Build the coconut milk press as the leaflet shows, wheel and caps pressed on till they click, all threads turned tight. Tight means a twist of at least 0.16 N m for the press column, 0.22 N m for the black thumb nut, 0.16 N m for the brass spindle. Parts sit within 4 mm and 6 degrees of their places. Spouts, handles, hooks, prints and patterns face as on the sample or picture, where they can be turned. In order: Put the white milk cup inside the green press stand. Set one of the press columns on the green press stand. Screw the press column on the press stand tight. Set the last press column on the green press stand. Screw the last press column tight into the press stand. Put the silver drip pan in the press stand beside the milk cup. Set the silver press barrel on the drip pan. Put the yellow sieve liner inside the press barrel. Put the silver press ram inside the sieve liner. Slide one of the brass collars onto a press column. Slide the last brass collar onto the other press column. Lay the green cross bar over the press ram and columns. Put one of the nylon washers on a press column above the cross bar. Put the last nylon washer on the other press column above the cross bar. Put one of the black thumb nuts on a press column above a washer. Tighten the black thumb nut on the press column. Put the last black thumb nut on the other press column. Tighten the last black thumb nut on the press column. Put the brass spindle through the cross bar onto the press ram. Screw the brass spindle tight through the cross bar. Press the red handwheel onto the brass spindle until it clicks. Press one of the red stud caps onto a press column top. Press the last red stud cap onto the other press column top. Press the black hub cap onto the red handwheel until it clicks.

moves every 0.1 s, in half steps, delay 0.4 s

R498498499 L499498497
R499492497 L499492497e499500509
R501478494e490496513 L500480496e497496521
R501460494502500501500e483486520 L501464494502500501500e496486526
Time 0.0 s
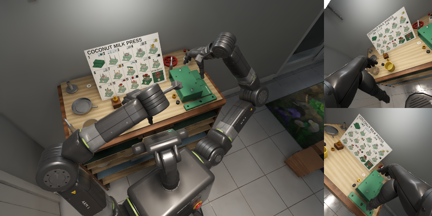C556 R538664417500600500440500580096t515488623i521606624m504606625r487607622l472604602e604673387 L482655353500600500560500420096t515512623i521394624m504394625r487393622l472396602e433629291

R500450496e483474517 L501452494e499478525
R500442496e479464515 L500442496e504474524
R498450496e484466511 L499450497e503472518
R496456500e490466505 L497456501e502470513
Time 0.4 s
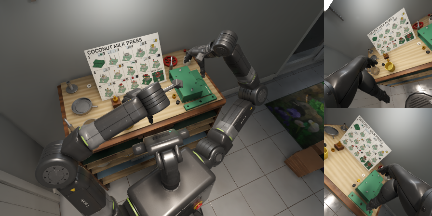C556 R539661417500600500440500580096t515488623i521606624m504606625r487607622l472604602e603672388 L483652352500600500560500420096t515512623i521394624m504394625r487393622l472396602e433629293

R497456501e491466504 L497458501e502472513
R497458501e493464503 L496460500e503472511
R497462501e498464499 L496462500e503470507
R496466500e501464498 L496464500e502468504
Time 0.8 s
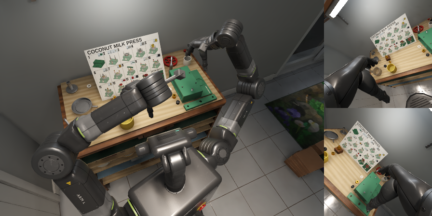C556 R539648417499600500440499580096t515488623i521606624m504606625r487607622l472604602e598663392 L483640352499600501560501420096t515512623i521394624m504394625r487393622l472396602e433621297

R496474500e508470495 L495476501498500499500e498470503
R496490500499500497500
hold
R497500501500500500500
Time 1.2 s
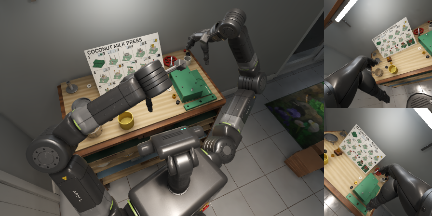C556 R539641417499600500440499580096t515488623i521606624m504606625r487607622l472604602e597657392 L483632352499600501560501420096t515512623i521394624m504394625r487393622l472396602e433617299

hold
L499496497
B500499500
B501494503
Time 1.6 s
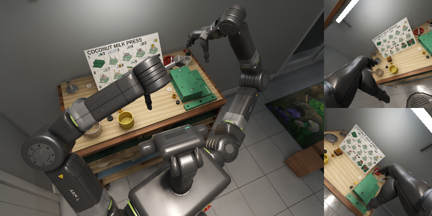C556 R538640417501600500440501580096t515488623i521606624m504606625r487607622l472604602e598653391 L482631353500600500560500420096t515512623i521394624m504394625r487393622l472396602e432613299

B503484508
B505473513
B506463517
B507455520
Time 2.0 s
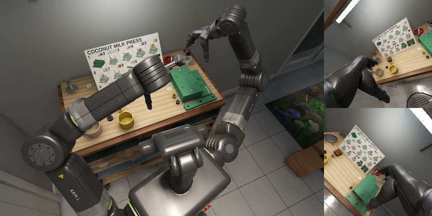C556 R538639417500600500440500580096t515488623i521606624m504606625r487607622l472604602e598653391 L482631353500600500560500420096t515512623i521394624m504394625r487393622l472396602e433613299

B508450523
B509448524
B509448524
B509450524
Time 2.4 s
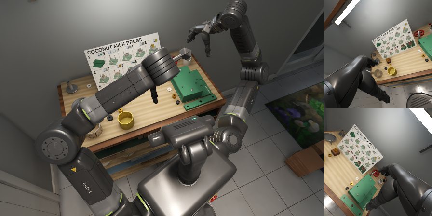C556 R541639427500600500437500577096t515488623i521606624m504606625r487607622l472604602e601654402 L488630360500600500563500423096t515512623i521394624m504394625r487393622l472396602e440613304

B508455522
B507462518
B505470514
B503480509
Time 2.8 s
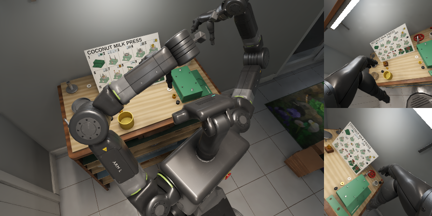C556 R547639447500600500431500573096t515488623i521606624m504606625r487607622l472604602e608653424 L499630376500600500569500428096t515512623i521394624m504394625r487393622l472396602e454613315

B501491504
hold
hold
hold
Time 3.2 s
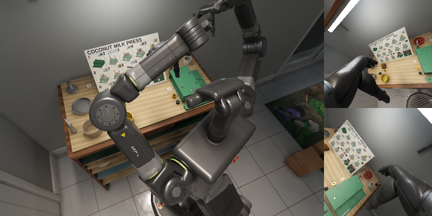C556 R549640461500600500427500569096t515488623i521606624m504606625r487607622l472604602e612653444 L505631388500600499573500431096t515512623i521394624m504394625r487393622l472396602e464613325

hold
hold
hold
hold
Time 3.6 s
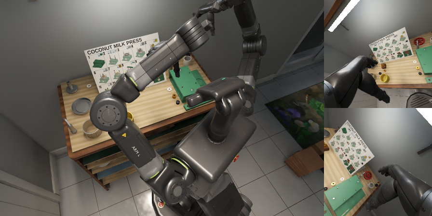C556 R548639459500600500427500568096t515488623i521606624m504606625r487607622l472604602e612653445 L504630386500600500573500431096t515512623i521394624m504394625r487393622l472396602e465613325

hold
hold
hold
hold
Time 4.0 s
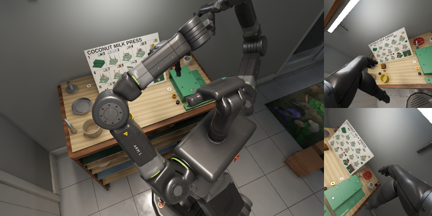C556 R550639461500600500427500569096t515488623i521606624m504606625r487607622l472604602e612653445 L506631388500600500573500431096t515512623i521394624m504394625r487393622l472396602e465613326

Ri501500500m501500500r500484501l500495502
Ri502500500r500456492l502471507
Rm502500500r502437465l506442491
Ri502500500r503451448l507441464
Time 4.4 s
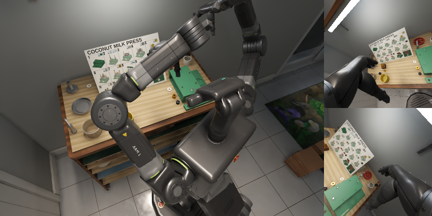C556 R549639460500600500427500569096t515488623i521606624m504606625r487607622l472604602e612653445 L505630387500600500573500431096t515512623i521394624m504394625r487393622l472396602e465613325

Rr502477457l505466455
Rl501492465
Rl500500488
Rt500501500i500496501m500498500r500501495l500500495
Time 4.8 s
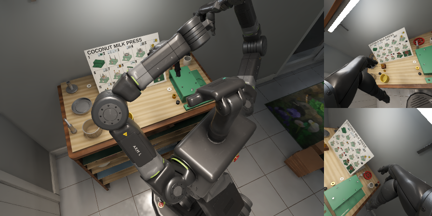C556 R549639460500600500427500569096t515488623i523605624m505606625r488550602l475559604e612653445 L505630387500600500573500431096t515512623i521394624m504394625r487393622l472396602e465613326

R498506503t500507501i500490501m500493500 L492502493
R498518508t500511501i500486501m500488500 L483506485e488496481
R497538521t500515501i500488500m500488500e530518492 L467510473e476492455
R495558532t500513500i500491500m500488500e539528489 L449516460e467492431
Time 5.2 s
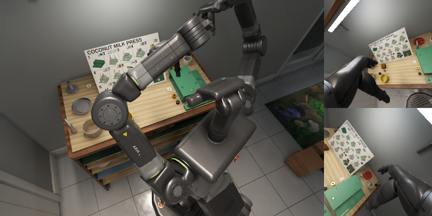C556 R549639460500600500427500569096t515488623i524605624m506606625r490539570l478539562e612653445 L505630387500600500573500431096t515512623i521394624m504394625r487393622l472396602e465613326

R494576541500498500500t500505500i500496500m500495500 L435522449500502500500e460496411
R493586547500496500500t500504500i500497500m500495500 L424526440500504500500e459500394
R494592552500496500500t500508500i500498500l501500499 L419528437500506500500e451516398
R494592552500496500500t500502500i500499500m500499500l501500500 L420528438500506500500e447536417
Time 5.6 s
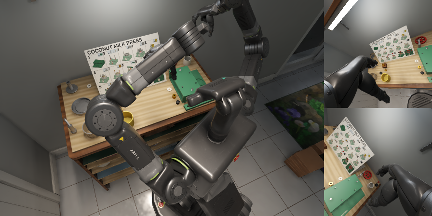C556 R549646464500600500427500569076t515501624i524590626m506594625r490540566l478539560e615655444 L500632383500600500573500431096t515512623i521394624m504394625r487393622l472396602e462612321

R492592551502494501500t500506500i500497500m500497500l501500499 L419530440500506500500e447548426
R493594554t500498500i500501500m500499500l501500500 L418530439498506499500e449556425
R493592554500496500500t500498500i500501500l500501500 L420528438498506499500e459558424
R494592552500496500500l500500501 L420530438500506500500
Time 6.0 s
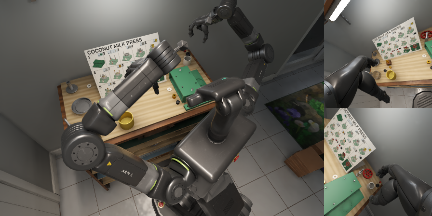C556 R548667476500600499425501566062t515510624i524586626m506588625r490540566l479539560e625665441 L482639370500600500570500429096t515512623i521394624m504394625r487393622l472396602e449616295

R492590551502496501500l499500500 L420528438499506502500
R494592552502496501500l500499500 L420528438499506502500
R494592552500496500500 L420528438500506500500
R492592551500496500500l501500500 L419530437500506500500
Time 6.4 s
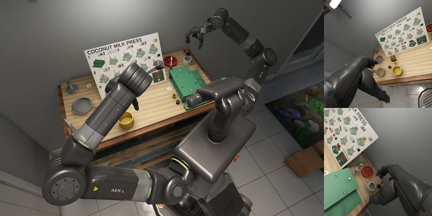C556 R547686487500600499423501564063t515508624i524586626m506587625r490540566l479539560e628669439 L467645358500600500567500426096t515512623i521394624m504394625r487393622l472396602e441625282

R492584544502496501500 L420530438500506500500
R495576539 L418530439500504500500e513556428
R496556526 L420528438500504500500
R498534511 L422528439500504500500
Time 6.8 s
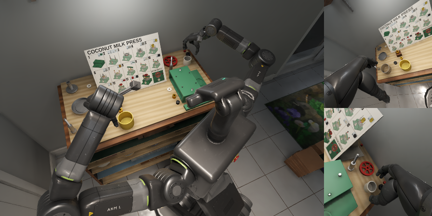C556 R545708500500600499421501561064t515508624i524586626m506587625r490540566l479539560e626673441 L447653344500600500563500422096t515512623i521394624m504394625r487393622l472396602e436644262

R499516502 L429526443
L438522451499502502500
L453516465
L471510478
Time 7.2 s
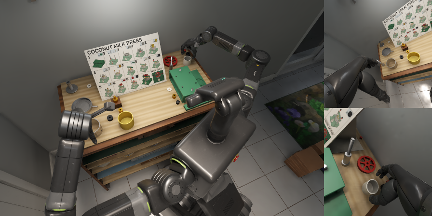C556 R545721506500600500420500560064t515508624i524586626m506587625r490540566l479539560e624675442 L432658332500600500561500420096t515512623i521394624m504394625r487393622l472396602e438654250

L487504490
L497500498
hold
R500498500
